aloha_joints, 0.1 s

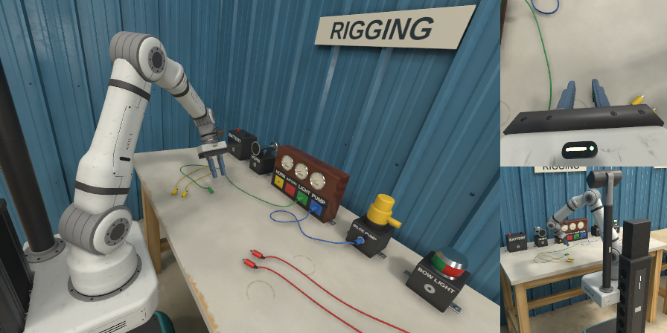R joints -37 19 109 -30 70 133, 464 173 85, 9 -52 -85, -99 -16 -1, 30. Torso joints 357. Base. Camera 81 -526 497, 55 72 -42, 82 -55 13
[-0.646, 0.332, 1.904, -0.524, 1.230, 2.314, 0.27, 0.357, 0.000, 0.000, 0.000]

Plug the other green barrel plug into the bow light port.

[-0.686, 0.387, 1.888, -0.438, 1.267, 2.476, 0.27, 0.357, 0.000, 0.000, 0.000]
